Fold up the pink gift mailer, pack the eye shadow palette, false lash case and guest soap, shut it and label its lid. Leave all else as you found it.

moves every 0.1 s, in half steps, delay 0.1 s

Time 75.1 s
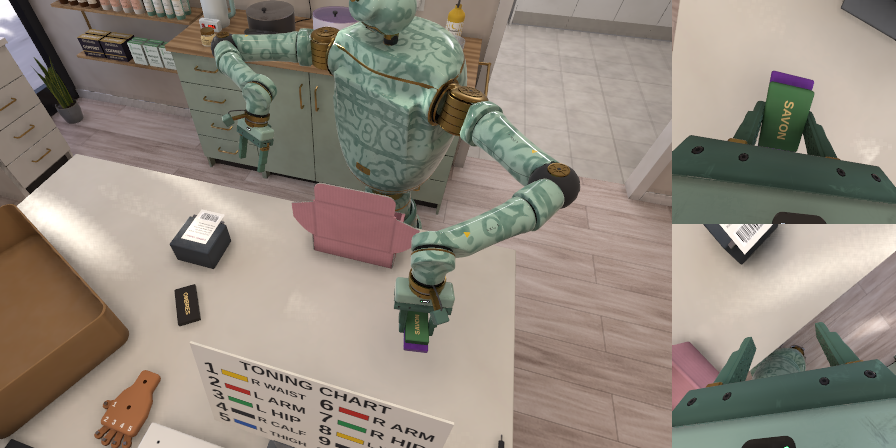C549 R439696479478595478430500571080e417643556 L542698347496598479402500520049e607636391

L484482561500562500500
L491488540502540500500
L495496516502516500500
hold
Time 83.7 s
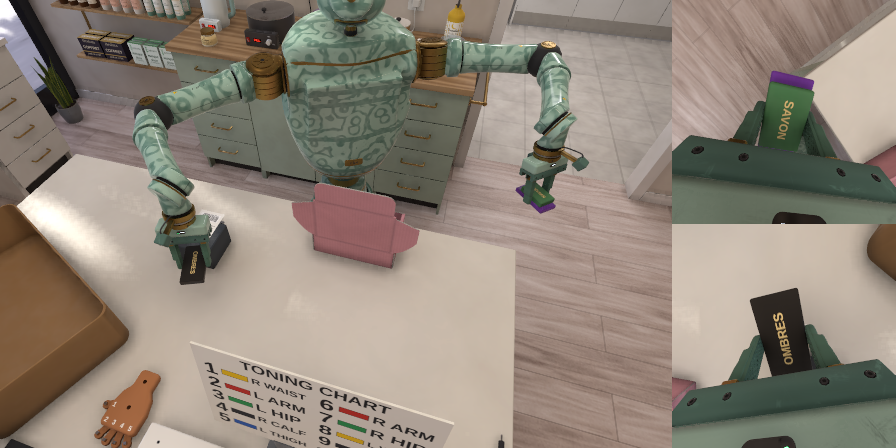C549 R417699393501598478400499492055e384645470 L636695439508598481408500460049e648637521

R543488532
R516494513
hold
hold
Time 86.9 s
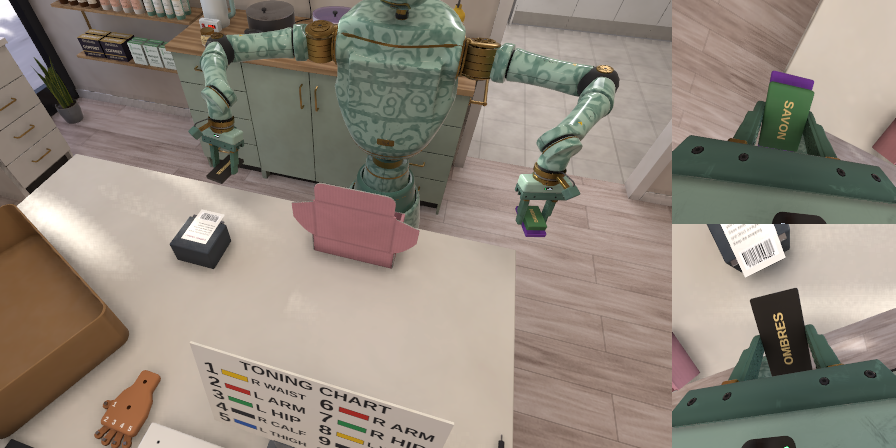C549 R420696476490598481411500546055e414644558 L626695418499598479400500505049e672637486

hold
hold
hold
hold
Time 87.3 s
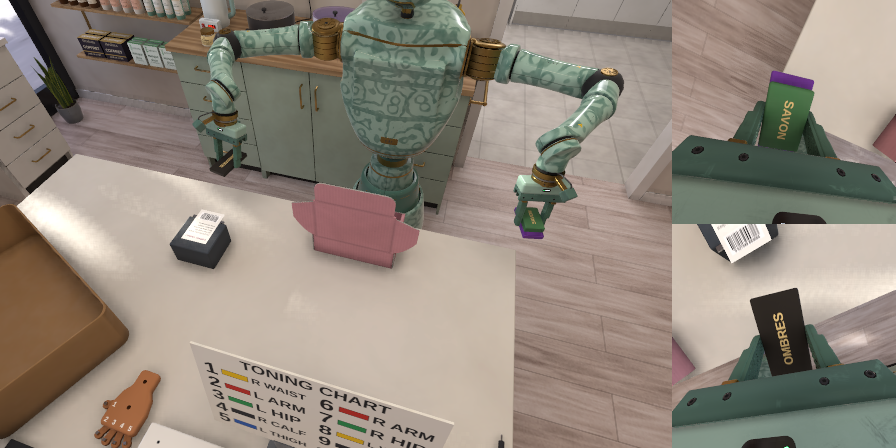C549 R421696481490598482413500549055e417644563 L624695417498598479400500508049e673637484

R502498502500502500500
hold
hold
R500498500
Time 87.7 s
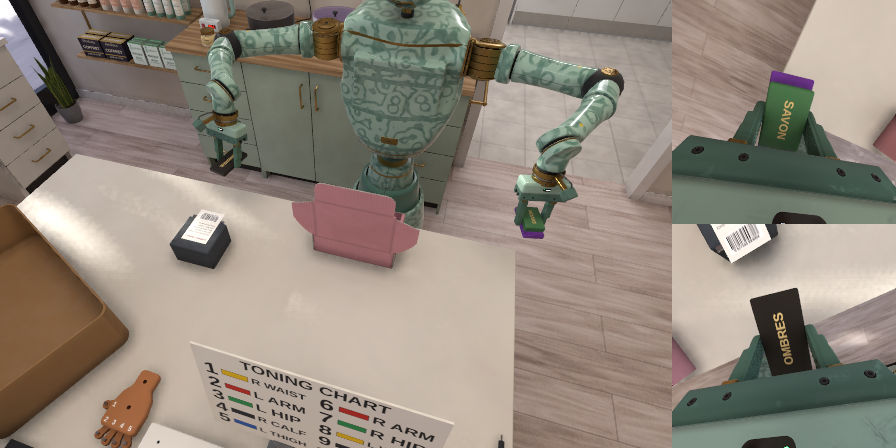C549 R421696481490598482413500550055e417644563 L625695417498598479400500508049e673637484

hold
hold
R524502489500498500500 L472500505500502500500
R563506468500492500500 L429500513500506500500
R592510451500488500500 L395502518500508500500
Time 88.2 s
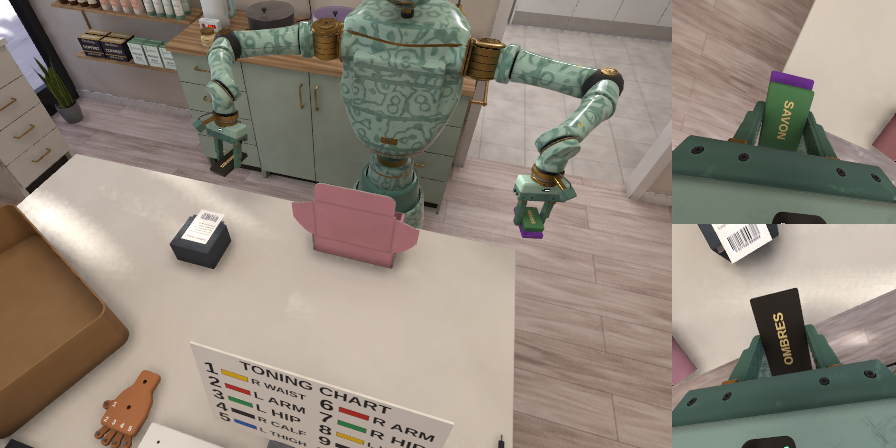C549 R423696480490598482413500549055e417644562 L622695418498598479400500508049e672637483

R606510444500488500500 L381502520500510500500
R610510442500488500500 L377502522500512500500
R612510442500488500500 L375502523500512502500e424484441
R612510442498488498500 L377502522500510502500e416480445
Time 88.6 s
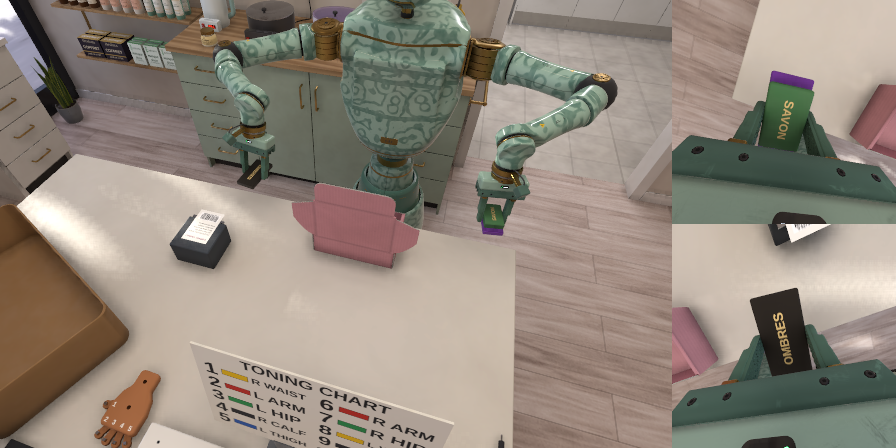C549 R445698469491598482409499541055e420646545 L598696421497598479401501515049e661635471

R614510442498486498500 L373502521500510502500
R604510448500488500500 L375502521500512500500
R592510453500490500500 L377502524500512500500
R563504466498492498500 L383500520500510502500
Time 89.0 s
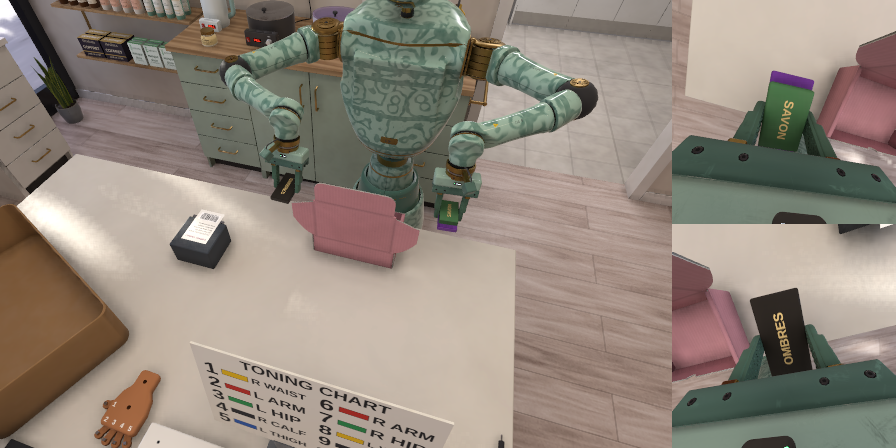C549 R469701457493598481406499533055e429648525 L571697425496598480403501523049e641631459

R526500487 L397500518500508502500
L427500515500506502500
L468500507
L496498500
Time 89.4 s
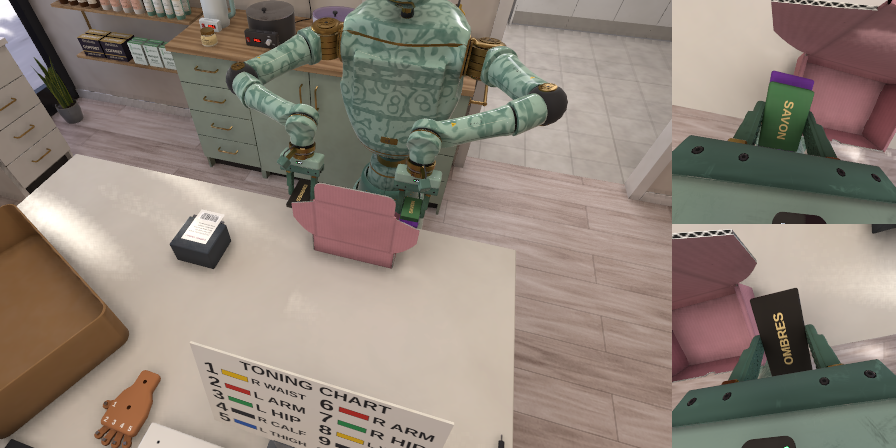C549 R477702452494598480404500530055e433649519 L549697429495598480404501529049e622630454

hold
R500500502
hold
hold
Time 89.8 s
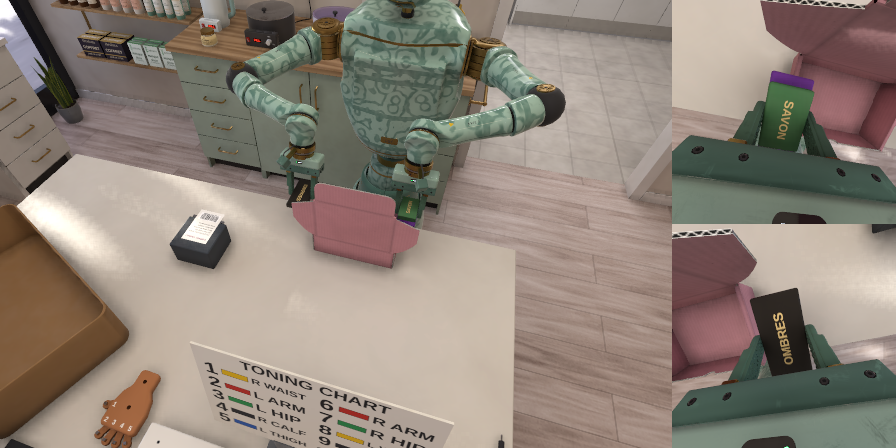C549 R477702452494598480404500530055e433649519 L548697429494598480404500529049e622631454

R498500504
hold
hold
hold
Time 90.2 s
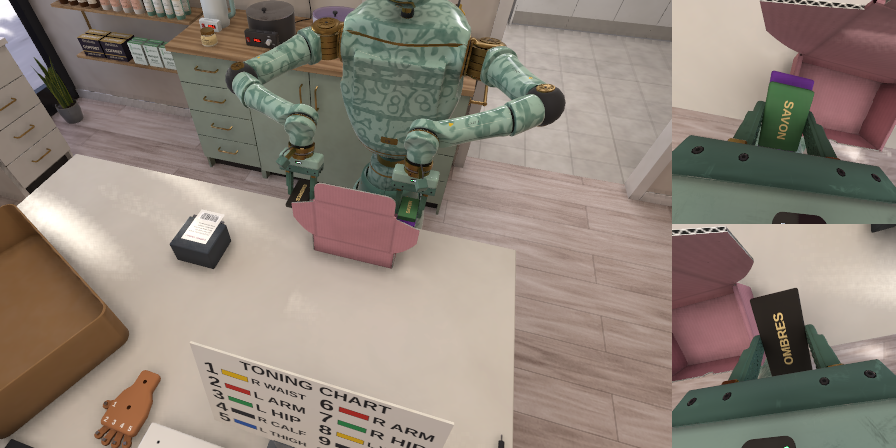C549 R477702453494598480404500530055e433649519 L548697429494598480404500529049e622631454

R508498498
R539502483
R573508467
R602514452
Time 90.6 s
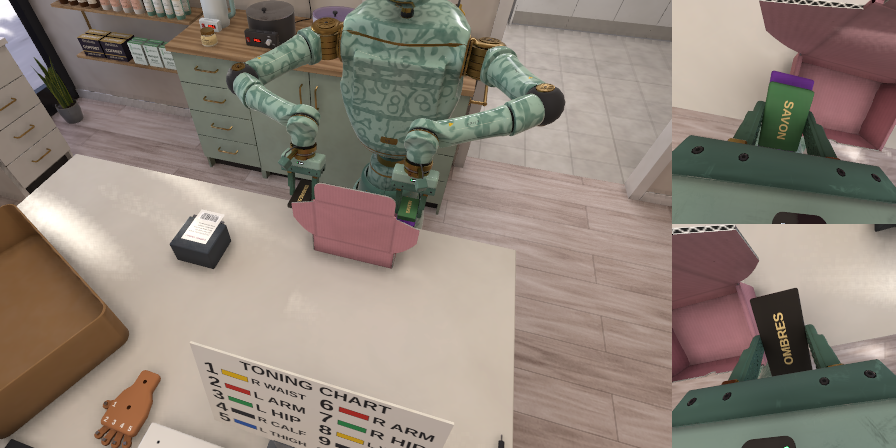C549 R480702451494598480404501530055e435649517 L548697429494598480404500529049e622631454

R612524448
R600554454
R575584467498500500500
R541598481
